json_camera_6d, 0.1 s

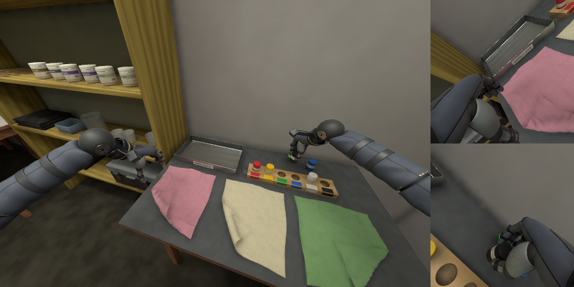R 373 53 672, 0 81 58, 10 -58 81, 27, tips 15 25 124, 21 67 125, 4 68 126, -12 61 122, -27 63 109. L -245 102 558, 0 81 59, -45 53 -72, 79, tips 15 1 125, 21 -94 126, 4 -94 125, -12 -95 122, -28 -95 107. Base. Camera 532, 0 -81 -58
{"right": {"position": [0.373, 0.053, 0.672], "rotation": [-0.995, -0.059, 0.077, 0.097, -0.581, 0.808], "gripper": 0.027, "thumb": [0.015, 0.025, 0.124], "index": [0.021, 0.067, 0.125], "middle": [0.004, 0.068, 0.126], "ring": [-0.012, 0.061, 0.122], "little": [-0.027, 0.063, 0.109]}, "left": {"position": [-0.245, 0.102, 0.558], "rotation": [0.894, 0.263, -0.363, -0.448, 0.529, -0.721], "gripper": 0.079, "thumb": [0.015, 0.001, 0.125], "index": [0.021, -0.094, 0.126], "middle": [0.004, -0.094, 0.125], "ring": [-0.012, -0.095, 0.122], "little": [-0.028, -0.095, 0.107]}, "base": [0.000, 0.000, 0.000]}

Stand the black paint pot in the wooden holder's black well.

{"right": {"position": [0.396, 0.052, 0.640], "rotation": [-0.997, -0.050, 0.065, 0.082, -0.581, 0.809], "gripper": 0.012, "thumb": [0.016, 0.039, 0.121], "index": [0.021, 0.059, 0.123], "middle": [0.004, 0.063, 0.124], "ring": [-0.013, 0.061, 0.122], "little": [-0.027, 0.063, 0.109]}, "left": {"position": [-0.245, 0.102, 0.558], "rotation": [0.894, 0.263, -0.363, -0.448, 0.529, -0.720], "gripper": 0.079, "thumb": [0.015, 0.000, 0.124], "index": [0.021, -0.094, 0.126], "middle": [0.004, -0.094, 0.125], "ring": [-0.012, -0.095, 0.122], "little": [-0.028, -0.096, 0.107]}, "base": [0.000, 0.000, 0.000]}
